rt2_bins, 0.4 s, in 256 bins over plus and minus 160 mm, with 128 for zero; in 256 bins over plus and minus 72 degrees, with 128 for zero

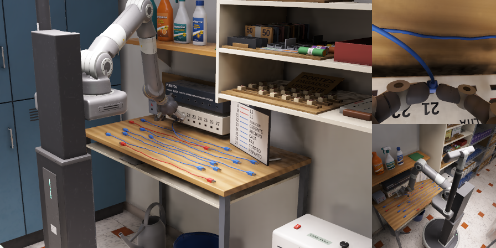R 675 229 863, 69 17 -70, -13 98 12, 7, tips 0 -18 158, 30 94 176, 0 13 161, -30 95 177. Camera -925 -1676 1544, 63 73 -27, 75 -66 0

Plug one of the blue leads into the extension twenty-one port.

0 133 128 129 128 128 128 255 128 130 127 128 128 128 128 125 126 128 128 128
